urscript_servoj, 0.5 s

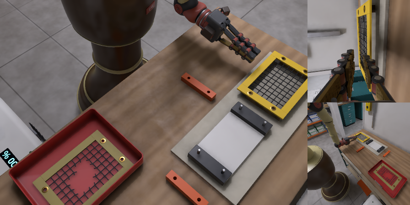R joints 4 18 79 82 7 -80 90, 628 -76 867, 97 -19 -18, -18 4 -98, 18. Torso joints 261. Base. Camera 720 -803 1580, -29 47 -83, 85 53 0
servoj([0.0768, 0.3185, 1.3869, 1.4360, 0.1143, -1.3901, 1.5731])
rq_move(221)
set_torso([0.261])
set_base([0.000, 0.000, 0.0000])

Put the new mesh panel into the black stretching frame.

servoj([0.0766, 0.3955, 1.3921, 1.3598, 0.1186, -1.4108, 1.5726])
